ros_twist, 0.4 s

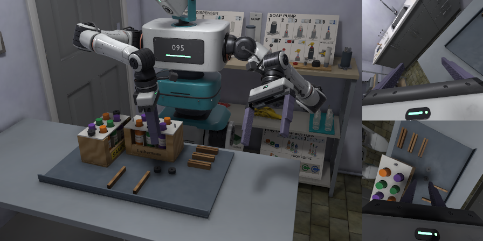R 478 30 976, -2 10 -99, 97 23 0, 40. L 526 374 1054, 82 0 -57, -37 -76 -53, 128. Base. Camera 1412 439 1541, -85 -29 -45, -31 95 -2

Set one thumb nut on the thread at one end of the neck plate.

right_twist: {linear: {x: 0.037, y: 0.015, z: -0.181}, angular: {x: -0.22, y: -0.03, z: 0.13}}
right_gripper: {position: 0.040}
left_twist: {linear: {x: 0.000, y: 0.000, z: 0.000}, angular: {x: 0.00, y: 0.00, z: 0.00}}
left_gripper: {position: 0.128}
cmd_vel: {linear: {x: 0.000, y: 0.000}, angular: {z: 0.000}}
